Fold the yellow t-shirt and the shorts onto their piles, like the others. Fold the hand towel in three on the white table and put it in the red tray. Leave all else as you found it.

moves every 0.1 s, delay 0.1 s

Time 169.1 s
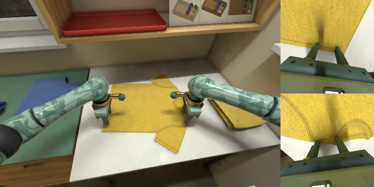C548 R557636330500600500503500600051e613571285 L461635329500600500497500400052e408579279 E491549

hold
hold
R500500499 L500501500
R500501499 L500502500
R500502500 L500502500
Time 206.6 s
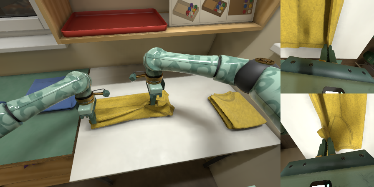C548 R514617337502599484487516598005e578554312 L446630321504597478514477404003e398571277 E491549

R498509517498500500500 L499503506496500499500
R499510517498500500500 L499503506496500499500
R499510515498500500500 L499503505496500500500
R498510514498500500500 L499503504497500500500
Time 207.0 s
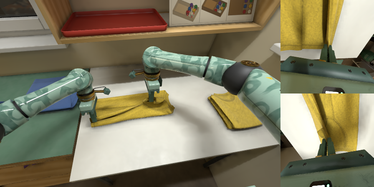C548 R513621345503598480487520597005e571556313 L446632324505596472514471405003e402571280 E491549

R498512513 L500503504498500500500
R498514512499500499500 L499504504498500500500
R498515512499500499500 L499504503498500500500
R498516511499500500500 L499504503
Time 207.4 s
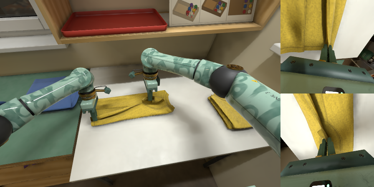C548 R512627351503597477487523596005e560560313 L446634326505595468514467406003e406571282 E491549

R499516508499500500500 L500504502499500500500
R499514507 L500504502498500500500
R499511505500500499500 L500503501
R500508503 L499502501
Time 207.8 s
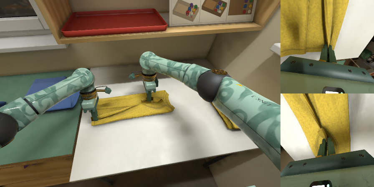C548 R512634354504597475487525596005e552563311 L446635327505594466513465407003e408572283 E491549

R500504502500500500500
L500500499
R500499500
hold
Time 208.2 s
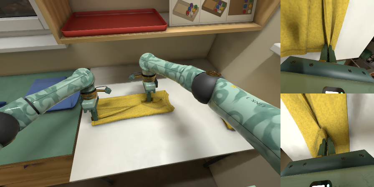C548 R512635355503597475487525596005e550563311 L446636327505594466513466407003e408572283 E491549

hold
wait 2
R500499500501500500497 L500500500500500500509
R500499500501500500503 L500499500501500500510
R501499500502500500500 L501498500502500500505
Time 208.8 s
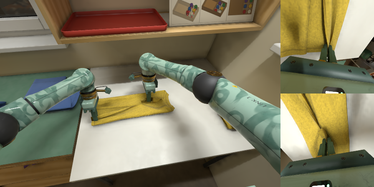C548 R512635355503597476487524596004e551563311 L446636327505594466514466407013e408572283 E491549

R500498500503500501507 L501497501503500500500
R500498501504500501500 L501497502504500500505
R500498502504500501507 L500497503504500501513
R500498502504499500500 L500498503504500501500
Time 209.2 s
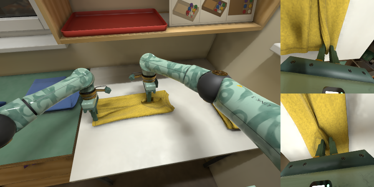C548 R512634355503598480487520597021e554563312 L446635328505595471514470405021e407572282 E491549

R500498502504500501504 L500498504504500500504
R500499504506500501500 L499498506506500500500
R500499507507500501503 L499498508507500501503
R501499511508500501500 L498499511508500502500
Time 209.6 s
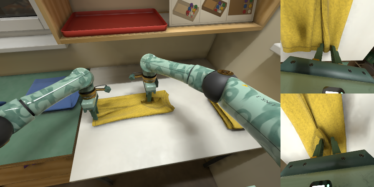C548 R512634357502599488487512598028e558563312 L446634331504597478514478404028e405572282 E491549

R502499514508500501503 L498499513508500501503
R502500515509500501500 L498499513508500501500
R501499515509500501500 L498499512508500501500
R501498513509500502500 L498498512507500501500
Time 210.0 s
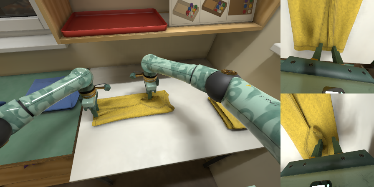C548 R512634364500600502487499599031e561563312 L445634337502600491514490401031e404572281 E491549

R501497512509500502504 L498497511506500501503
R501496510508500501500 L499496509506500501500
R503495508508500501504 L499494506506500501505
R508489503508500501500 L497490503505500501500
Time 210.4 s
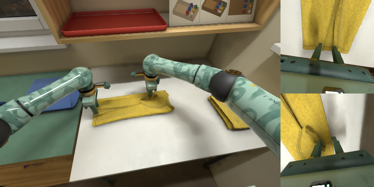C548 R513632368499599512487488598039e564562312 L444633340501600498514498401039e404572281 E491549

R513484498508500501504 L495484501505500501504
R519479495508500501500 L492479499505500501500
R522478493507500501500 L490477497505500501500
R523479492505500501500 L489479497504500500500
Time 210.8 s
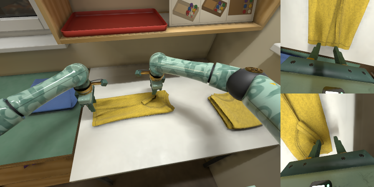C548 R519625367497597524487476596043e575560311 L441626341499600506514506401043e400570279 E491549

R523483492503500501503e530488494 L489483497503500500503
R524487492499500500500 L490488496
R524489491496500499500 L491489495
R524490490495500499500 L491489494
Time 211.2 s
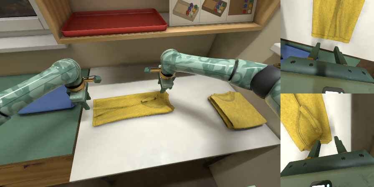C548 R529619364497596527487473595046e589555308 L437619339499600510514510401046e394567276 E491549

R524490491496500500500 L491490493
R525490491496500500500 L490491492
R526491490495500499503 L490491491500500500503
R526492490495500499500 L491492490
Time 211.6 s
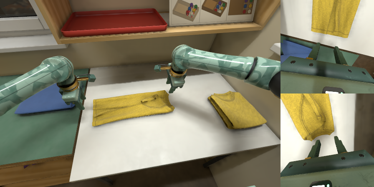C548 R540615360497598521487479597046e597552305 L433615336499600510514510401047e390564274 E491549

R527493490496500499500 L491493490
R528494489496500499500 L491494490
R528494489495500499500 L490495489
R526496491496500500500 L491496489
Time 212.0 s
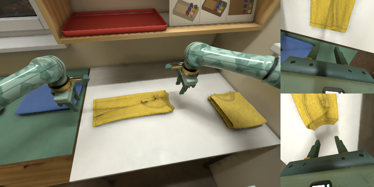C548 R553612355498599514487486598049e607549299 L428612332499600510514510402049e384562269 E491549

R522498492497500500500 L493497490
R518499493497500499500 L494498493
R513499495 L496499495
R506499497 L498500497
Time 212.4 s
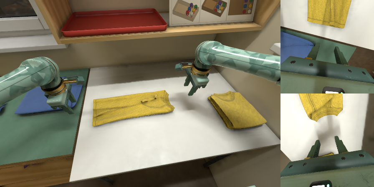C548 R560611353499599511487489599049e611548296 L426611329499600510514510401049e381561267 E491549

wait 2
R500500500
R500500499
R496500497500502501500 L500500501500503501500
R490499493501505502500 L500500503500505501500
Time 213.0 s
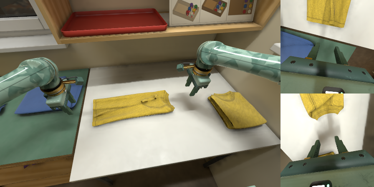C548 R561611352499599510487490599049e612548295 L426612328499600509514509401049e381561266 E491549

R483500489502508502500 L501500504501508501500
R478500486503511503500 L502501506501510501500
R472500483503513504500 L502502507501513502500
R469500482503515504500 L503502508501515502500
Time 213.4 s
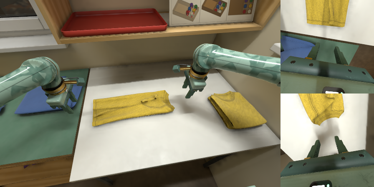C548 R555611348497599513498487599049e612548295 L426612330499599510503510401049e382562267 E491549

R467500481504516504500 L503502508501515502500
R466501482504516504500 L503502508501515502500
R466501483504516505500 L504502508501515502500
R466501483503515505500 L504502509501515502500
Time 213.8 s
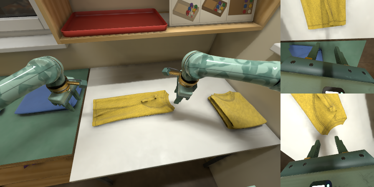C548 R541612341495598520522482596049e608549298 L427613334498599512481511403049e385564270 E491549

R466502484503515505500 L503503509501515503500
R466502486504516504500e476500515 L504503508501516503500
R465502487504516504500 L504503507501516502500
R465501489504516505500 L505503508501515502500
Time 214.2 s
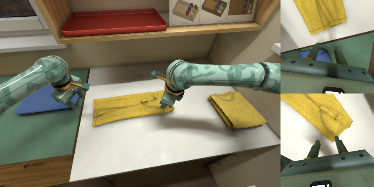C548 R526613334494596526544479587049e600550304 L429614338497599513458511410049e388565272 E491549

R464502490504516505500 L505504508501515502500
R464503493504515505500 L505503508501515502500
R463503493503514505500 L505503508501515502500
R463502494502513506500 L505503508501514502500
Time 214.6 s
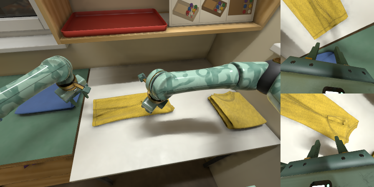C548 R509614330495594533566478571049e582552311 L431616342497599515436510423049e392567274 E491549

R461503494502513506500 L506503508501514503500
R460504494502512506500 L506503509500514503500
R458504494502512506500 L506503509500514502500
R459504495502512506500 L506503509501513502500
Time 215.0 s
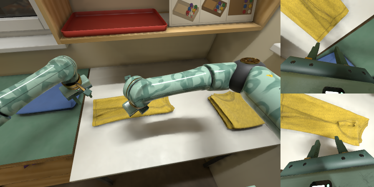C548 R492616328494593537581483557049e565555314 L434618346497599516421507439049e395568277 E491549

R459505494503512506500 L507504509501514503500
R459506494503512507500 L507504509501514503497
R460507495502511507500 L507504508501514502500
R461507495502511506497 L507505507501514502500
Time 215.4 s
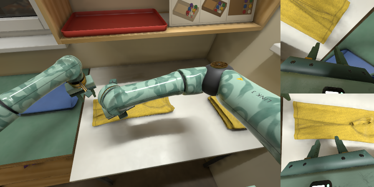C548 R476618326494591541590487542049e551557313 L436620349496598517411505454049e399569279 E491549

R462508495502512506500 L507506506501514503500
R464510495502512507500 L507507506501513503500
R467511496503512507500 L507509505501514502500
R471512496503511506500 L507510503501513502500
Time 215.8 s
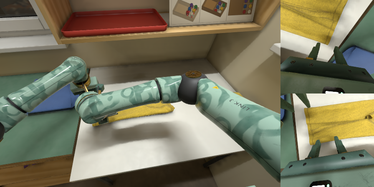C548 R460622324493590544597495525046e535562308 L439622352496598519404502473046e402571281 E491549

R475515498502507504500 L505514501501508502500
R480517501 L505517500500504501500
R486516503500500501500 L504517500
R492513503 L502514500
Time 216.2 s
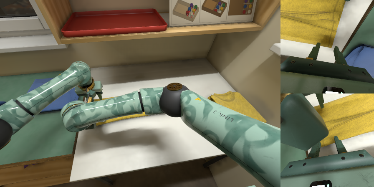C548 R448629323494588547599500514046e522567300 L442629354497598519401499487046e406574281 E491549

R497508502 L501508499
hold
hold
hold
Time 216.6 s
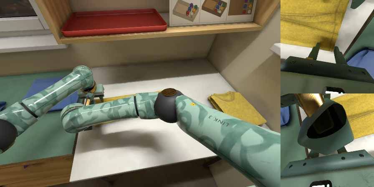C548 R446632324493588547599500514046e521568299 L442632353497598520401499487046e406575281 E491549

R500499500
hold
hold
R500499499
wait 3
R500504500 L500503499
R500508500 L500507499500499499500
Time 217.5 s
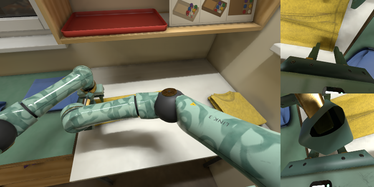C548 R446632324493588547599500514046e521568299 L442632353497598520401499487046e406575280 E491549

R500510500501501500500 L500510498
R500509500 L500509498
R499505499 L500505499
hold
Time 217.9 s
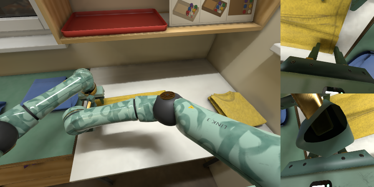C548 R446636324494588548599500513046e520570297 L442636353497598520401500486046e407577280 E491549

hold
hold
R501500500
R501501501 L500501500
R500502501 L500502500
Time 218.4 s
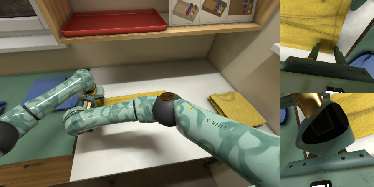C548 R446636324493588548599500513046e520570297 L442636353497598520401500486046e407577280 E491549

R499502501
R500502501
R500503501 L500502500
hold
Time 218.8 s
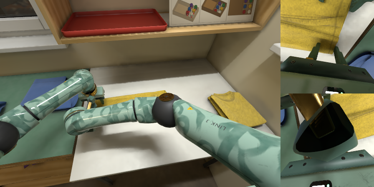C548 R446637325493588548599500513046e520570297 L442637353497598520401500486046e407577280 E491549

hold
R501502501500500500495 L500503500500500500494
R502502501 L502503500
R503503501500500500494 L503502500500500500495
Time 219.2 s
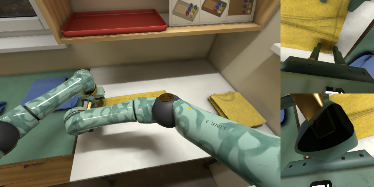C548 R446637325494587548599500513041e520570297 L442637354497598520401500486040e407577280 E491549

R504503501 L503502500
R504502501499500500495 L503503500500500500494
R504503501 L504503501
R504503501500500500494 L504502501500500500495
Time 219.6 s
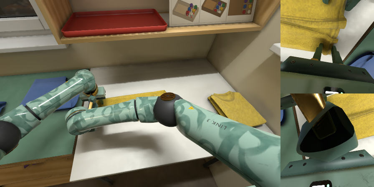C548 R447637326494588548599500514029e521570298 L443637354497598520401500486030e408577280 E491549

R504503501 L504502500
R504503501499500500495 L503503500500500500494
R505503501 L503503500
R504503501499500500494 L503502501499500499494
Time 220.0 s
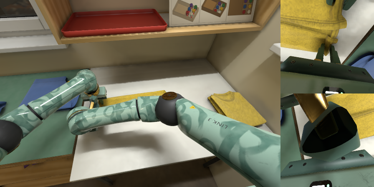C548 R449637326494588548599500514018e522571298 L444637354497598520401500486019e409577281 E491549

R504503501 L504503501
R504503501500501500493 L503502501500500500493
R505503501500501500493 L504502500500500500493
R504503501 L503502500500500500500
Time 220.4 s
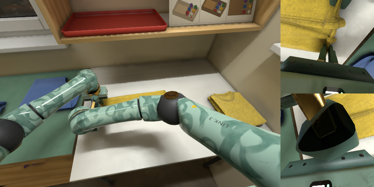C548 R450637326494587548599500513007e523571299 L446637354498598520401500486009e409577281 E491549

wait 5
L500503500
hold
hold
hold
hold
L501502500
R502500501 L501499500
R503496500 L502496501
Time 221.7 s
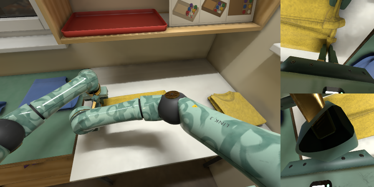C548 R450637326494587548599500513007e524571299 L446637354498598520401500486009e410577281 E491549

R504490500499500500500 L503490501
R505485500 L505484500
R507481500500499500500 L506481500
R508480499 L507481501500499501500
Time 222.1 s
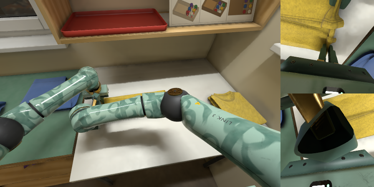C548 R452632326493588547599500514007e528568302 L448632354498598520401500486009e410575282 E491549

R509480500500498500500 L508480501500498501500
R510480500499496500500 L509481500500497500500
R512481500499496500500 L510481500500496500500
R513482500500496500500 L510482500500496500500
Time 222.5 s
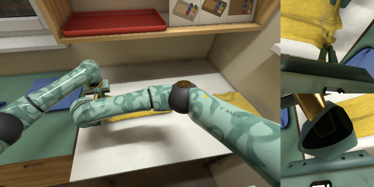C548 R456625326491588547598500517007e532566305 L451625354496598520401500483009e410573284 E491549

R514485500500497499500 L510484500500496500500
R513487501500497499500 L509486499500497500500
R510490501 L507490499500498500500
R507493500500499500500e507493505 L505493500500498500500
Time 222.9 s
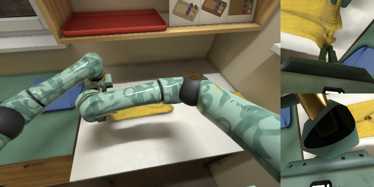C548 R462618326489588546597500523007e540562309 L455618354495598520403500478009e412569287 E491549

L502496500
R501499500
hold
hold
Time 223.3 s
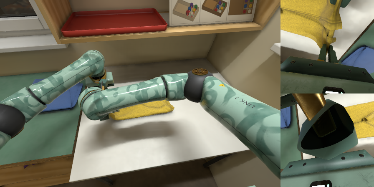C548 R463616326489588546597500523007e541560310 L456616354495598519403500476009e413568287 E491549

hold
hold
R501500499
hold
hold
R500500499
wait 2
B501496495
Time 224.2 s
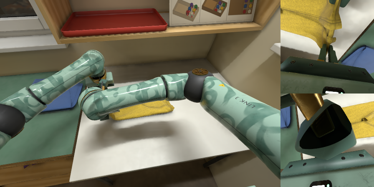C548 R463616326489588546597500523007e541560310 L456616354495598519403500476009e413568287 E491549

B502484481
B502469464
B503457450
B503452443
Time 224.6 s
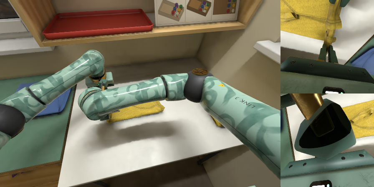C548 R463616326489588546597500523007e541560310 L456616354495598519403500476009e413568287 E491549

B503455445
B502464457
B502478474
hold
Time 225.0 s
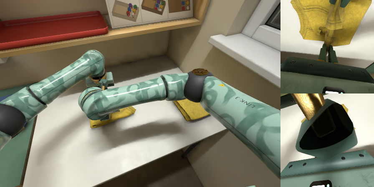C548 R463616326488588546597501524007e540560310 L456616354494598519403499476009e412568287 E491549

hold
hold
hold
hold
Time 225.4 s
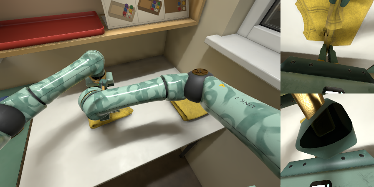C548 R463616326489588546597500523007e541560310 L456616354495598519403500476009e413568287 E491549

hold
hold
R503500501 L502500500
R506502502500499501500 L505502502500499501500
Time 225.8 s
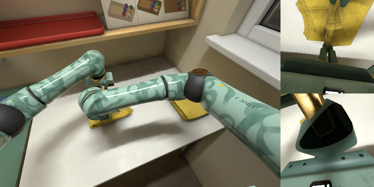C548 R463616326489588546597500524007e541560310 L456616354495598519403500476009e413568287 E491549

R509504503499498502500 L507504503500498502500
R511505504499497503500 L508505504499498502500
R512507506500497503500 L510507505499497503500
R513508506500497503500 L511509506499497503500
